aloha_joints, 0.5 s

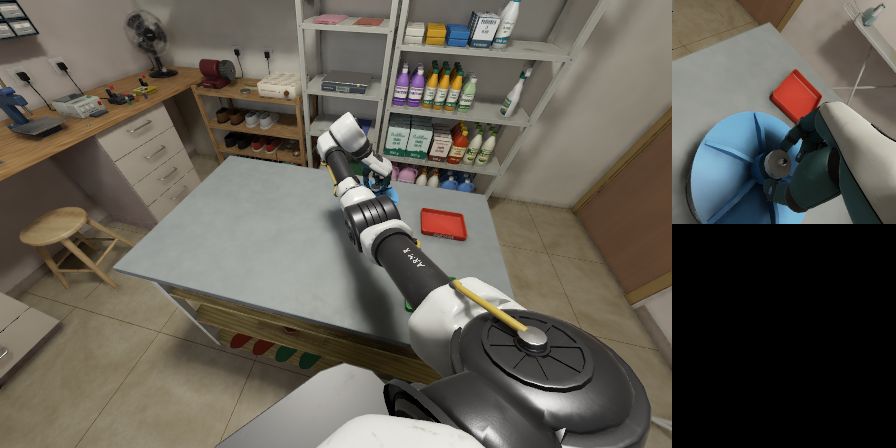R joints 62 18 36 -28 -109 102, 534 -513 970, 0 0 -100, -59 -81 0, 22, tips 15 21 125, 15 72 126, 6 44 74, -10 40 66, -22 39 59. Torso joints 358. Base. Head -33 45. Camera 76 -49 1460, 57 -38 -73, -54 -84 1
[1.085, 0.322, 0.630, -0.481, -1.894, 1.785, 0.23, 0.015, 0.021, 0.125, 0.015, 0.072, 0.126, 0.006, 0.044, 0.074, -0.010, 0.040, 0.066, -0.022, 0.039, 0.059, 0.358, 0.000, 0.000, 0.000, -0.576, 0.784]

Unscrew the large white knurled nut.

[1.008, 0.330, 0.775, -0.478, -1.881, 1.642, 0.00, 0.015, 0.034, 0.125, 0.016, 0.059, 0.126, 0.006, 0.044, 0.074, -0.010, 0.040, 0.065, -0.022, 0.039, 0.059, 0.358, 0.000, 0.000, 0.000, -0.575, 0.784]
